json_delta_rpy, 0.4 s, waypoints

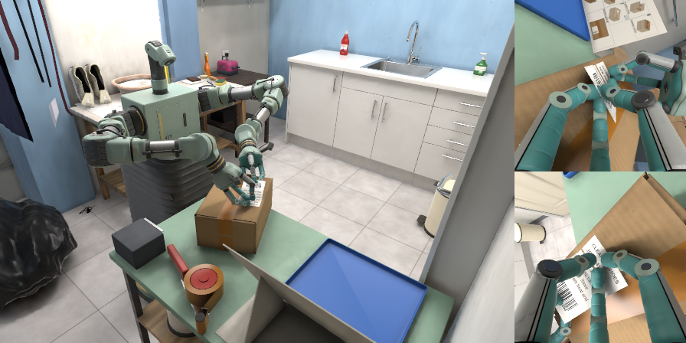R 635 -126 924, 43 40 -81, -59 -55 -59, 10, tips 0 -14 147, 12 3 145, -12 3 145. L 593 -47 938, 71 -62 -32, 16 -30 94, 0, tips 0 8 147, 5 -3 146, -5 -3 145. Base. Camera 1230 -787 1544, -56 66 -50, 76 65 1

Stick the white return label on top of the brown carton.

{"right": {"position": {"x": 0.8, "y": 0.0, "z": -6.4}, "rotation": {"roll": -0.2, "pitch": 0.5, "yaw": 0.0}, "grip": 0.11, "thumb": {"thumb_x": 0.0, "thumb_y": -0.2, "thumb_z": 0.1}, "index": {"index_x": 1.1, "index_y": 7.4, "index_z": 3.0}, "middle": {"middle_x": -0.8, "middle_y": 7.4, "middle_z": 3.0}}, "left": {"position": {"x": 0.4, "y": 0.4, "z": -0.5}, "rotation": {"roll": 0.0, "pitch": 0.1, "yaw": 0.0}, "grip": 0.07, "thumb": {"thumb_x": 0.0, "thumb_y": -15.6, "thumb_z": -9.2}, "index": {"index_x": -18.7, "index_y": 11.2, "index_z": -14.2}, "middle": {"middle_x": 18.4, "middle_y": 10.7, "middle_z": -13.5}}}
